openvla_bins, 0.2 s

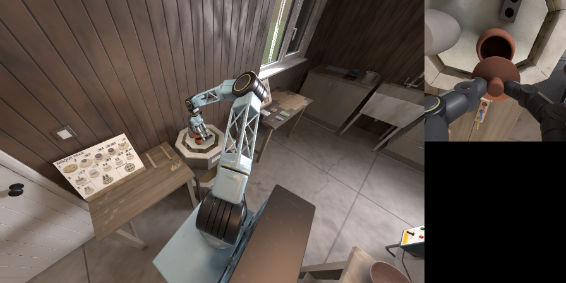R -132 -75 1167, 0 69 72, 82 41 -39, 18, tips 0 -22 176, 30 95 177, 0 20 177, -30 102 174. Base. Head -52 46. Camera 1032, 0 -69 -72

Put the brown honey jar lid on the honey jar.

129 127 129 128 128 128 6 128 128 128 128 128 128 128 128 128 128 128 128 128 128 128 128 128
